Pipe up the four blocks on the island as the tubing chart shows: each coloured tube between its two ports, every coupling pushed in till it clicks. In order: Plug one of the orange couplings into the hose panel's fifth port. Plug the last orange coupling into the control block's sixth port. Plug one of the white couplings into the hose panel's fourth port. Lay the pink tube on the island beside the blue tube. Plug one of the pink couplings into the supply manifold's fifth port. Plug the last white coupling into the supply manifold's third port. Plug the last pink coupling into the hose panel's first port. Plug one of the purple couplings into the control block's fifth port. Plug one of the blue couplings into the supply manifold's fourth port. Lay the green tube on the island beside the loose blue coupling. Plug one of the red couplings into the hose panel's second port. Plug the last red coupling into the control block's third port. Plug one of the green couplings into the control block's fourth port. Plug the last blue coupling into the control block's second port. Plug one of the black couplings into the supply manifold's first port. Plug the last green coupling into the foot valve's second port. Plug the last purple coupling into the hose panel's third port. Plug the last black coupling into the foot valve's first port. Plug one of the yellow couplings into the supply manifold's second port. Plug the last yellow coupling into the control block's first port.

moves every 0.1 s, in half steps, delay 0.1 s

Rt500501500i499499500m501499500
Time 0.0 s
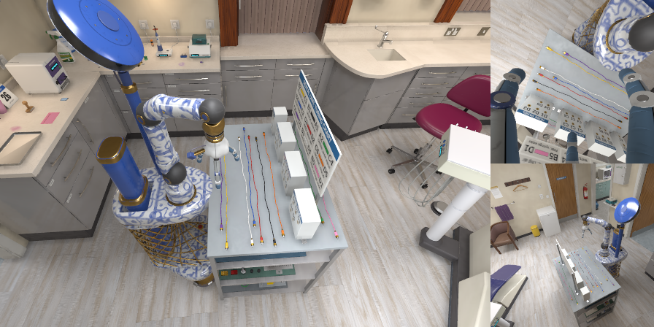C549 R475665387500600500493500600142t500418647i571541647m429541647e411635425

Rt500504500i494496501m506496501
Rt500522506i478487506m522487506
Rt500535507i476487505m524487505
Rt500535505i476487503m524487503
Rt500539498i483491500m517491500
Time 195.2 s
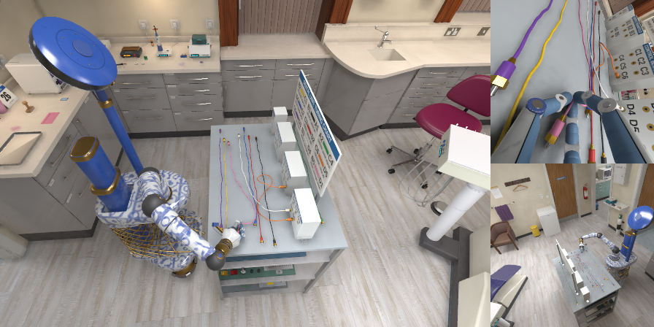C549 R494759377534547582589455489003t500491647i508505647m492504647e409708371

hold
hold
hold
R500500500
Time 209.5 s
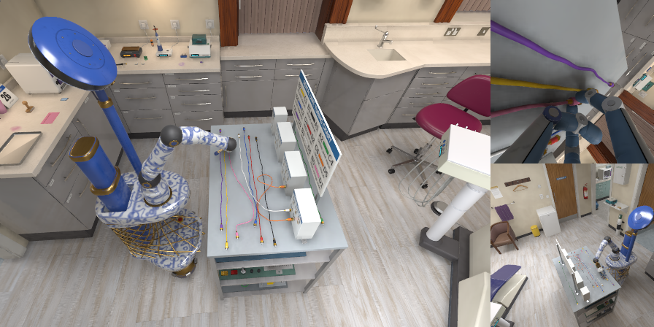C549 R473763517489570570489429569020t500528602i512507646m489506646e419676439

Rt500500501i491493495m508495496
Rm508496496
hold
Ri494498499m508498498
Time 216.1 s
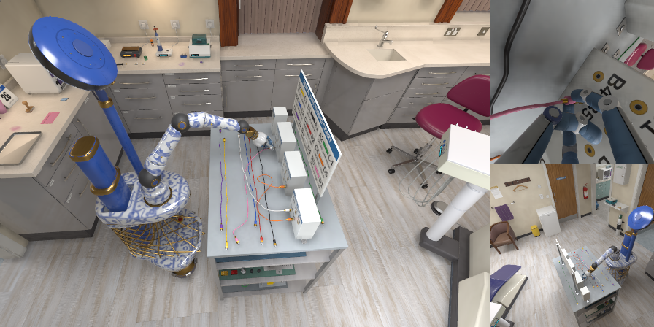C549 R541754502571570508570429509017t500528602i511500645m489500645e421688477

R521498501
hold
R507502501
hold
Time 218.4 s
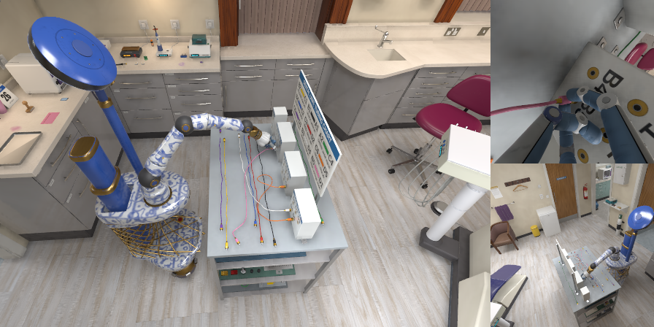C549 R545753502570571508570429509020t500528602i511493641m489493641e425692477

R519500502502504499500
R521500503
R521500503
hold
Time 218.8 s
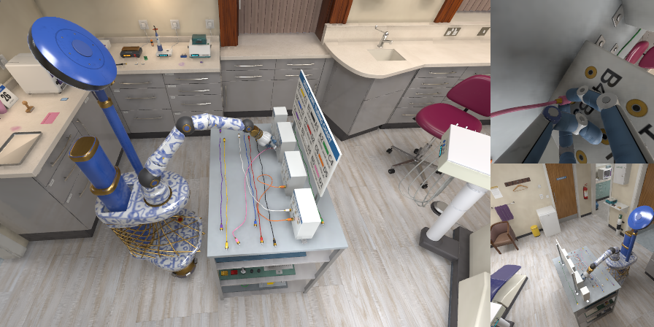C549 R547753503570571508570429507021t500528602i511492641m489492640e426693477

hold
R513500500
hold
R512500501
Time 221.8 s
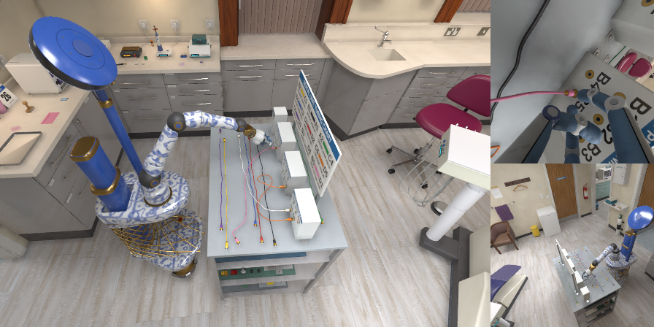C549 R534747504569570519567429520026t500528602i515509647m485509647e417680467

R461492524501462502500
R459492525501462502500
R457494526501460502500
R460494527501460502500
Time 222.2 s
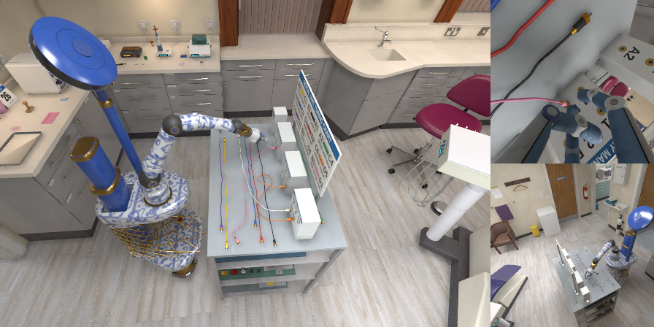C549 R525746510561570537560429537026t500528602i515509647m485509647e416676455

R460496527501460502500
R461496526501462502500
R461498526501462502500
R460500528501460502500
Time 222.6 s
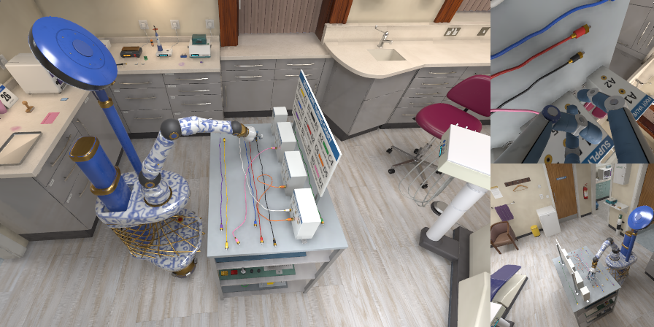C549 R517745515550571550549429551026t500528602i515509647m485509647e417675449

R460502528501460502500e514506482
R462504528501462502500e514508488
R462506528501462502500
R462508528501460502500
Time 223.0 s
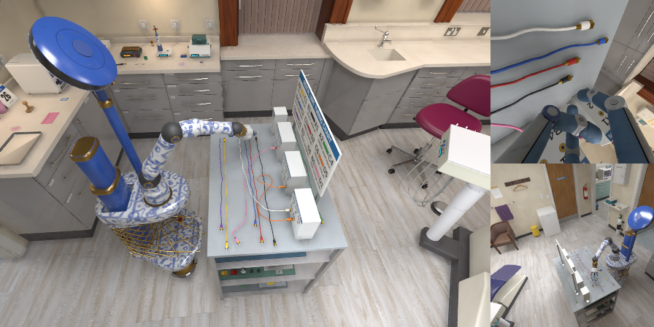C549 R508745521534571562533430563026t500528602i515509647m485509647e419676445

R462510528503460501500
R463514529501462502500
R465516528501462502500
R463518529500462500500
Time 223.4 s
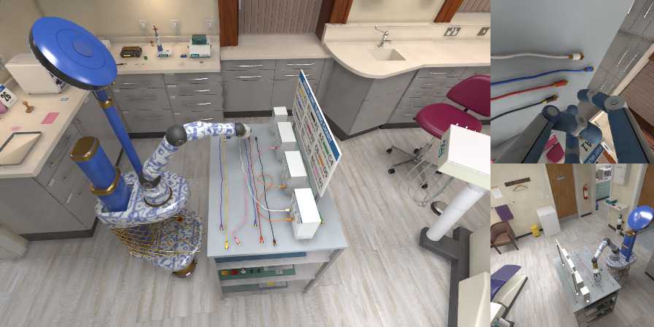C549 R500747527515571569514429569026t500528602i515509647m485509647e424679443

R466520526500464500500
R468522525500466500500
R477532520501476502500
R482538513
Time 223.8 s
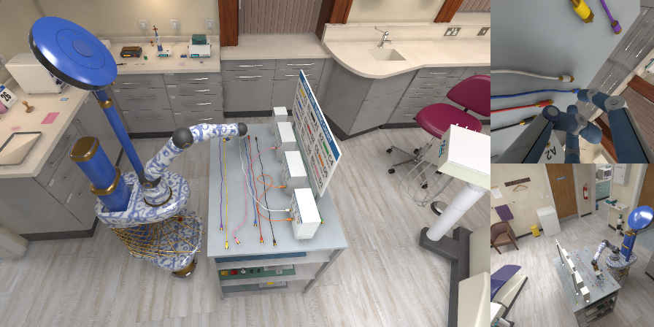C549 R492752533496571570495430571026t500528602i515509647m485509647e430684444

R492526506500498500500
R498510501
hold
hold
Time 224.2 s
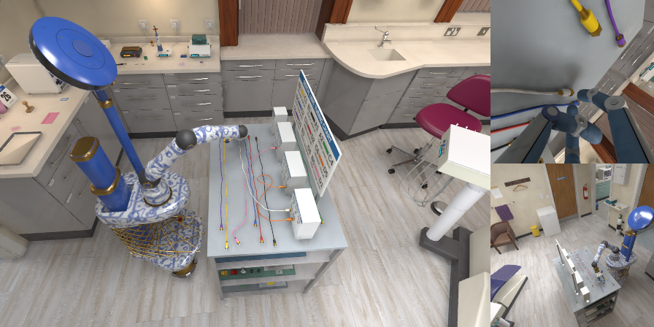C549 R489757535492571570492429570026t500528602i515509647m485509647e433686445

R501476497500502500500
R501462497500504500500
R501490497500504500500
R502528499500504500500
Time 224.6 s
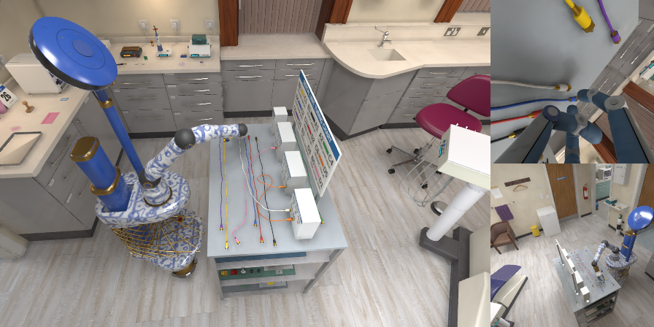C549 R489753535493571570493429571026t500528602i515509647m485509647e431685445

R502528499
hold
hold
hold
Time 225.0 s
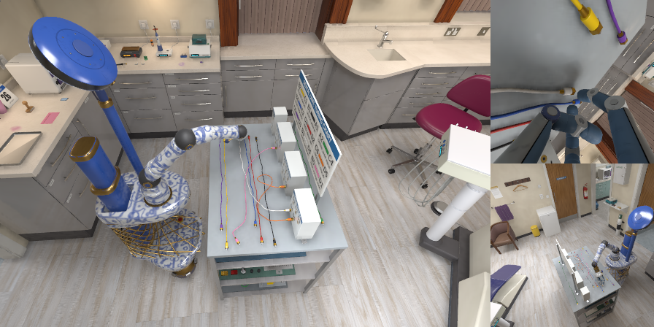C549 R490757534495571570494429571026t500528602i515509647m485509647e432685444

R499516503
R498532505
R500536504500502500500
R498528501
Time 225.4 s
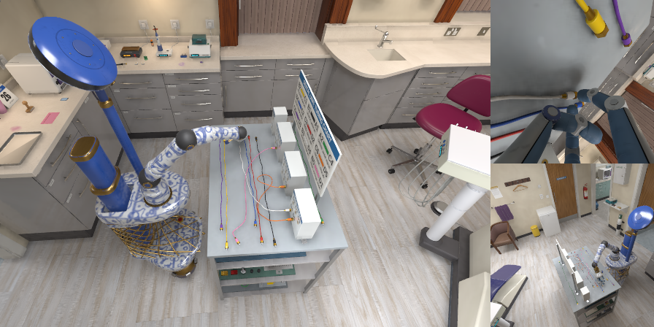C549 R490761535494571570494429571026t500528602i515509647m485509647e434687444

R499514498
R500506500
Ri501497500m500497499
Ri501495500m500496499
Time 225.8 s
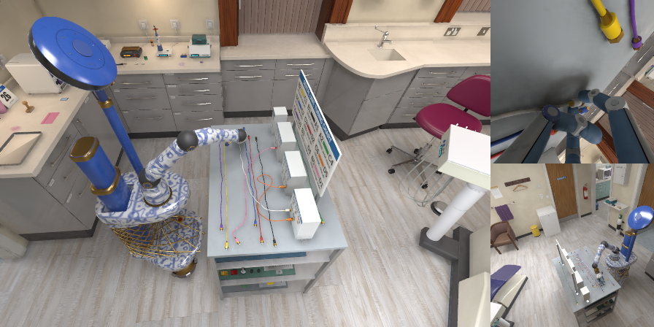C549 R490764535495571571495429570027t500528602i515511647m485510647e434687444

Ri493491500m508492499
Ri485487492m516488492
hold
Ri488489492m510491493
Ri490490493
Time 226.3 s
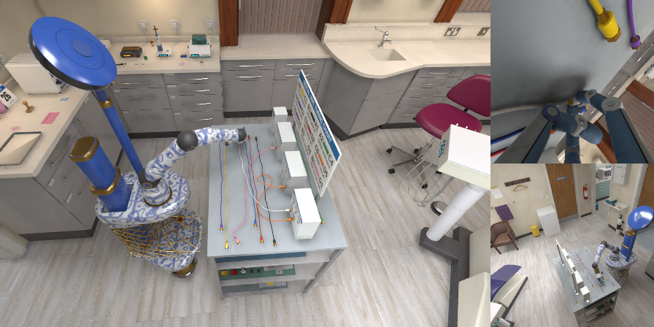C549 R489763536495570571495429570021t500528602i512507647m489506646e434687444

Rm509493494
Ri491491494m508493495
hold
Ri492490494m507493495
hold
Rm507493496
Ri493490495m506493496
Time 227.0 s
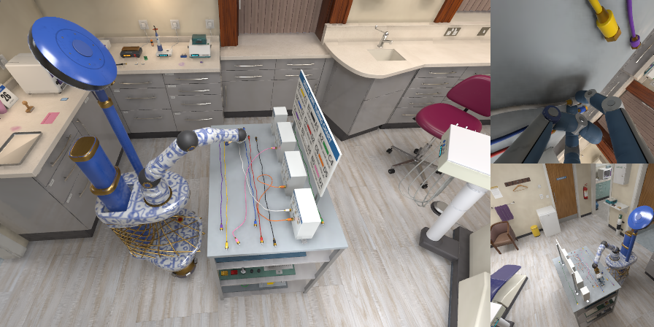C549 R489763536495570571495429570020t500528602i512507646m489506646e434687444

hold
Rt500500499i494490495m505493497
R501506497
R501504497i495489495m504493497
R501504497
R501504497t500500501i495491496m504495497
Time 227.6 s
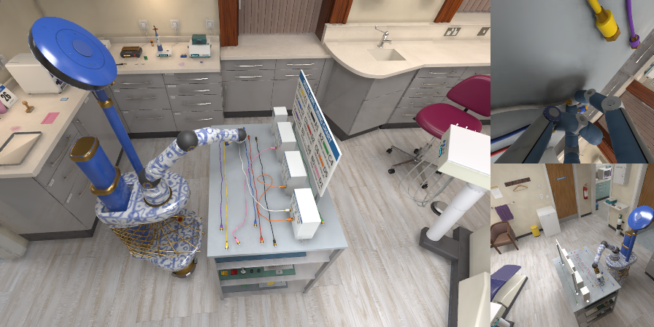C549 R489763536495570571495429570020t500528601i512505646m488504646e434687444

Rm504496498
hold
Ri490497497m512497495
Ri484495493m516496493
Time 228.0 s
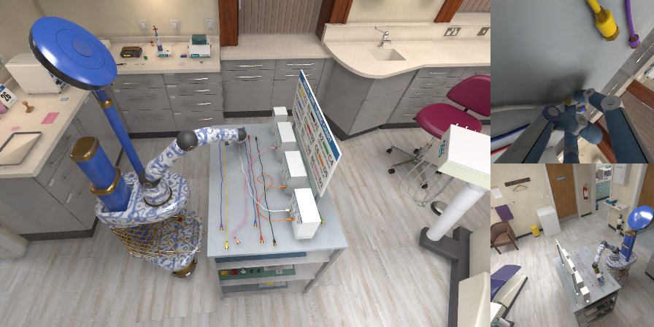C549 R489763535495570571495429570020t500528602i512504646m488504645e434687444

Rt500500499
Rt500500498i484493492
hold
hold
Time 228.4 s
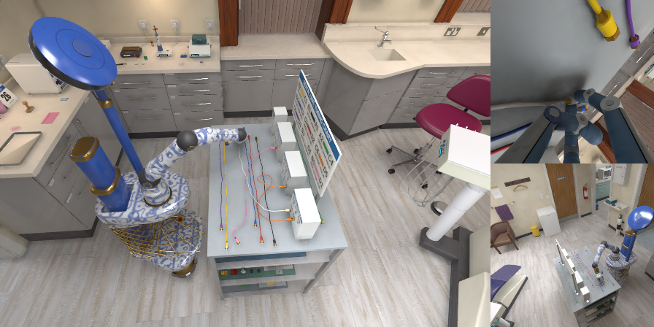C549 R490762535495571571495429570019t500528601i512505647m490504646e434687444

Rt500500501m514496494
hold
Rt500500502
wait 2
R500484500498502501500
R501464497498508501500t500500499
R508452485500520500500i485496493m514498494
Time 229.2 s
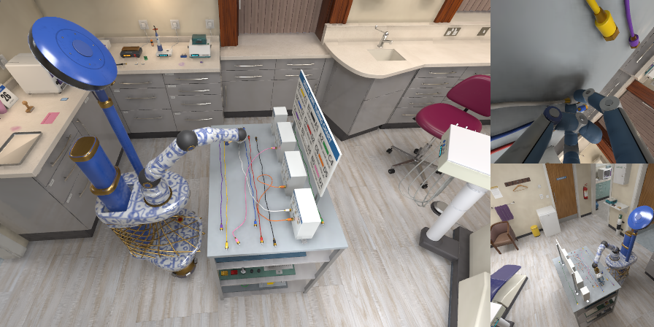C549 R490760535496571570496430571018t500528603i512502646m490501646e432685444

R518454473500530500500i485498493m514500494
R525460465500534500500
R526466463500536500500
R529470459500538500500
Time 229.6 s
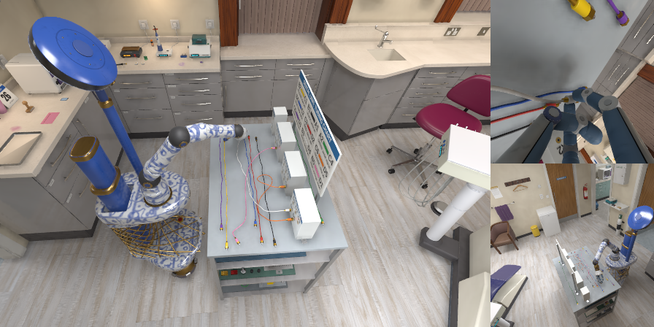C549 R493752530509571570509429570018t500528602i512502646m490501646e425680443

R531472458500538500500
R532474460500538500500
R532476460500538500500
R533476459499538498500
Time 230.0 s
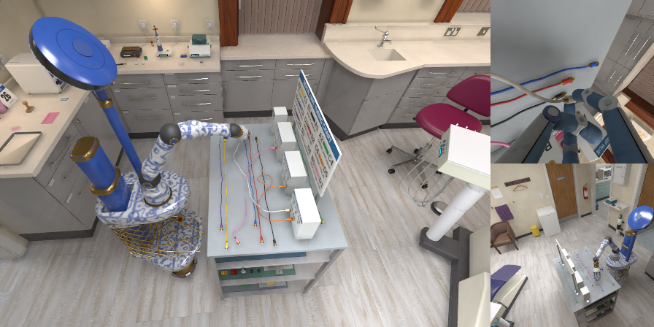C549 R501746522528571565528429565018t500528602i512502646m490501646e417674442

R532478457499538498500
R533480459500538500500
R533482459498536501500
R533480459498538501500
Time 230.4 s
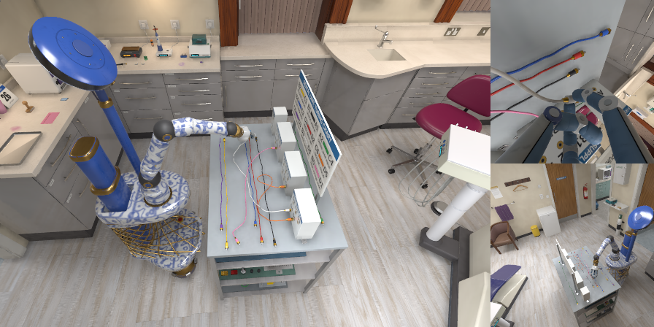C549 R508742513545571555545429554018t500528602i512502646m490501646e411672444

R533480459499538498500
R534480461499538498500
R534480461500538500500
R534480461500538500500
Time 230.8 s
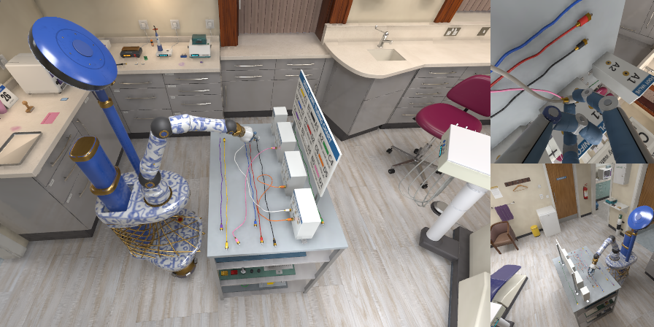C549 R516738503558571540558429540018t500528602i512502646m490501646e408671448

R536480460497540499500
R535478463497538499500
R536478464499538498500
R538480464500538500500
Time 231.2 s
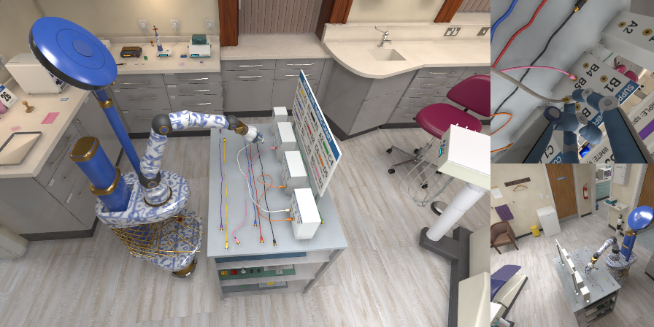C549 R524733495567571523567430523018t500528602i512502646m490501646e408671454

R540482467500534500500
R544492476497522499500
R545502487497510499500
R530506492
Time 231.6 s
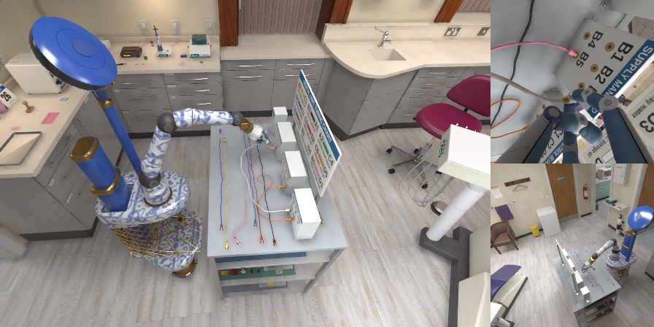C549 R534730487570571506571430507018t500528602i512502646m490501646e414677461

R512502496
hold
hold
Rt500500501i489498495m511499494
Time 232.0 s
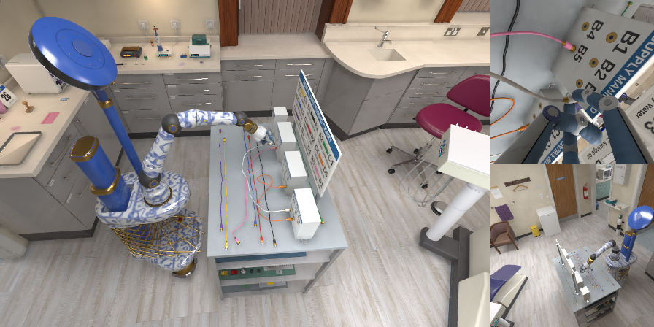C549 R537730487570571506571430506018t500528602i512502646m490501646e415677461

Rt500500499i481495489m517497490
hold
Rt500500499
Ri482497490
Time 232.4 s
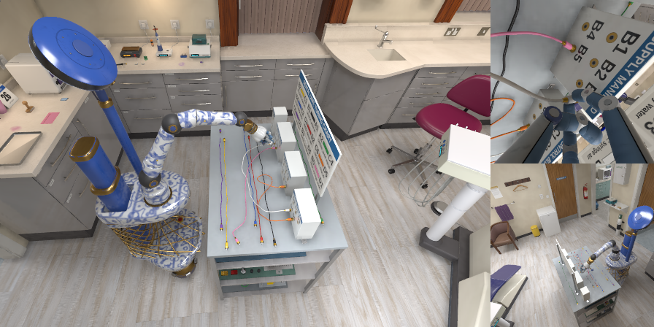C549 R537730487570571506571430506018t500528601i511501646m490500645e415677461

Rt500500501m517499491
Rt500500502
hold
hold
R505518506501496502500
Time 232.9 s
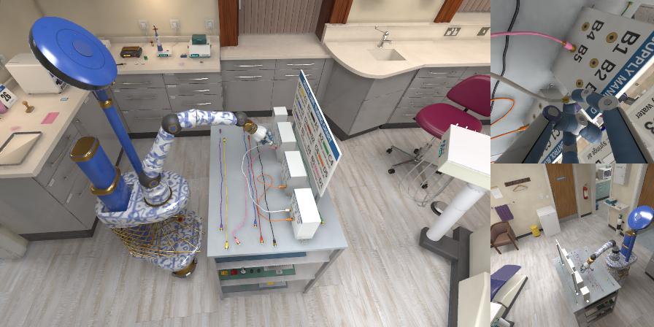C549 R537730487570571506571430506018t500528603i511501646m490500645e415677461

R510536511502494504500
R515538513499494503500t500500499
R518526509t500500498
R516514505t500500499
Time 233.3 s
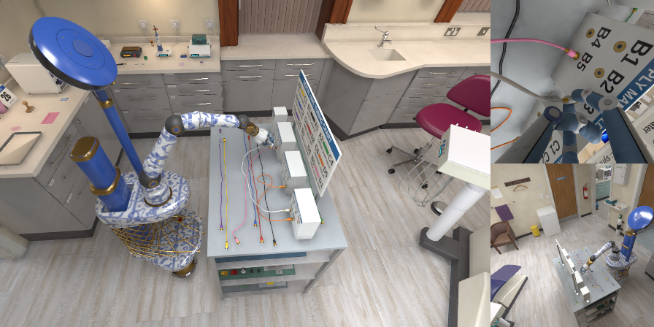C549 R539737489569572508572431509018t500528602i511501646m490500645e418679462

R517504503
R523500502
R530498501
R522498500
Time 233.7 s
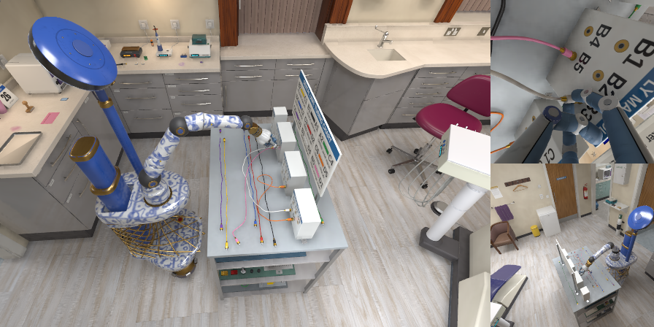C549 R544738490568572508572431509017t500528602i511500645m490498645e423682463

R512498501502500499500
hold
hold
R500496500
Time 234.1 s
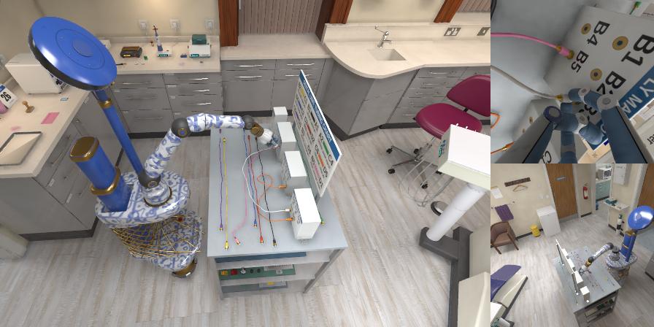C549 R545738490568573508572431509018t500528602i511496644m490495643e425684463

R498492501499502498500
R504494500
R509494500
R511496499
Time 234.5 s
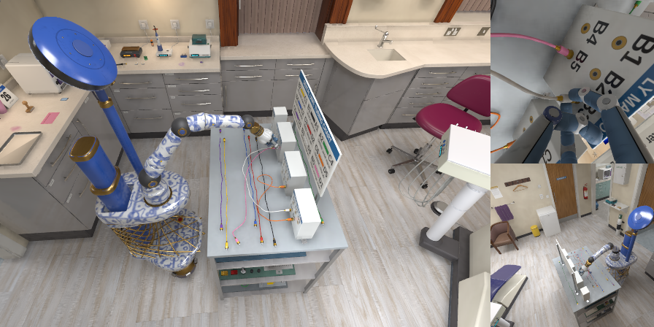C549 R545737490568573508572431508019t500528602i511495644m489495643e425684463

R509496500
hold
hold
hold
R502496499
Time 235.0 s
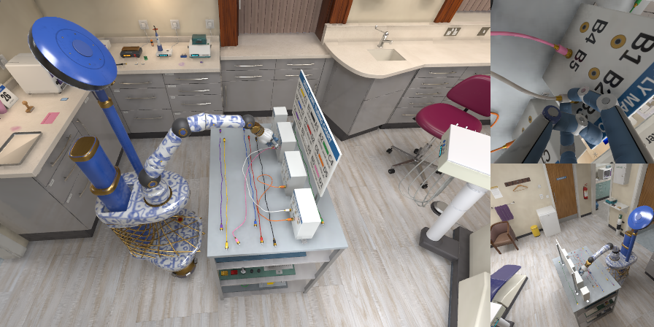C549 R546737490568573508572431509019t500528602i511495643m489494643e425685463

R500494500501502497500
R506494499
R513494500
R516494501
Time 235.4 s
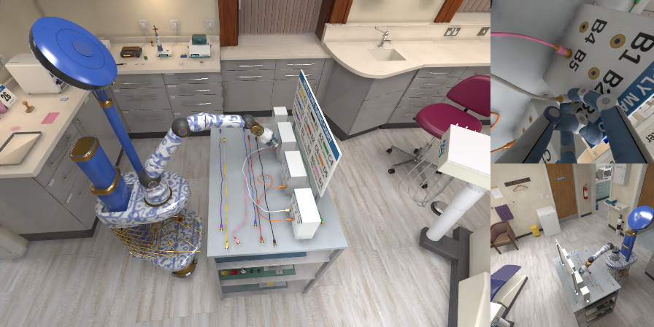C549 R546737490568572507572431508019t500528602i511495643m489494643e425685463

R513494500
R511496499
hold
hold
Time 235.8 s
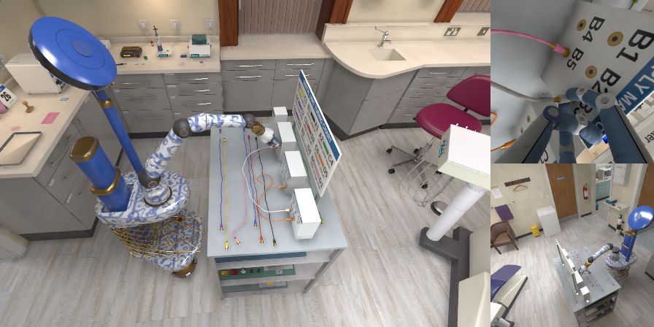C549 R547736490568573507572431508021t500528602i511492642m489493643e426686464

hold
Rt500500501i486506495m514505495
Rt500500499i478506489m523506489
hold
Rt500500499
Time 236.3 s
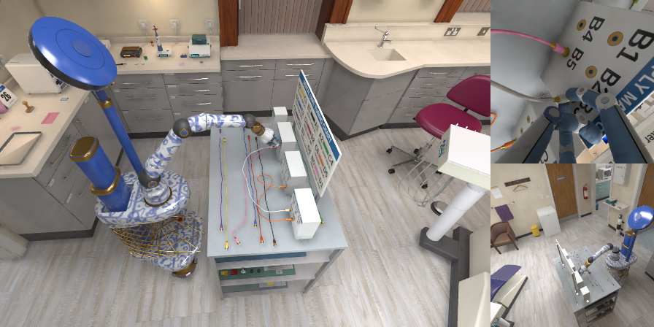C549 R547736490568573507572431508021t500528601i511492642m489492642e426686464

R509496500m522506489
Rt500500501
hold
hold
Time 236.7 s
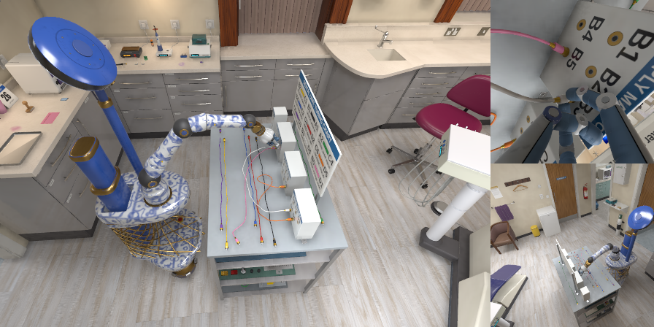C549 R547736490568573507572431508021t500528601i511492642m489492642e426686464

hold
R512496501
R516496501499502498500
R518496500
R520498499501502497500
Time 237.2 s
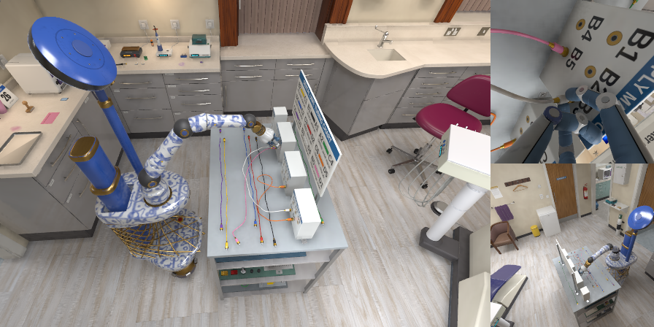C549 R548736490568573506573432507022t500528602i511491641m489491641e428687464

hold
hold
hold
hold
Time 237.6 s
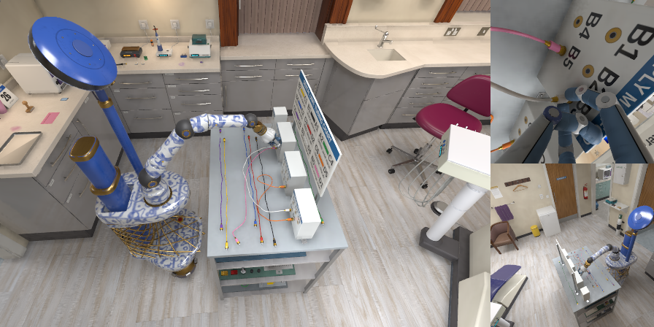C549 R549736490568573506573432507022t500529602i511491641m489491641e428688464

R499498498
R487500497
R482500495
R480498496
